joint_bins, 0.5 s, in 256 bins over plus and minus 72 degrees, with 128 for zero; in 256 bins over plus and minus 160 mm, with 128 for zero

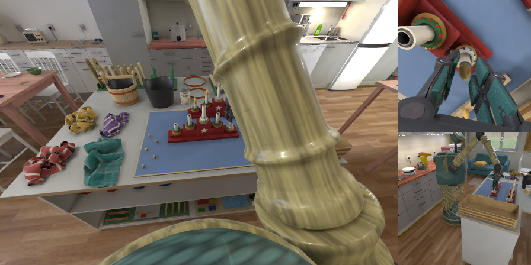R joints 142 -13 -33 113 42 -46 115, 652 -406 130, 0 0 -100, 22 -98 0, 27. Torso joints 558. Base. Head -20 43. Camera 129 -28 592, 69 -25 -68, -34 -94 0

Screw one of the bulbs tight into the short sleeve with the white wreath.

138 146 144 128 95 139 61 62 128 128 128 128 128 128
